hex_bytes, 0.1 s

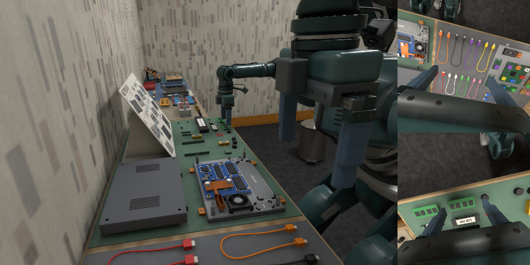R 105 363 1052, 0 100 -1, 15 -1 -99, 80. L 132 141 274, 0 100 0, 15 0 -99, 110. Base. Camera 407, -2 37 93, 100 5 0

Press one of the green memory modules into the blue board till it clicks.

8027F381F800800800458800800800800800800000800800800
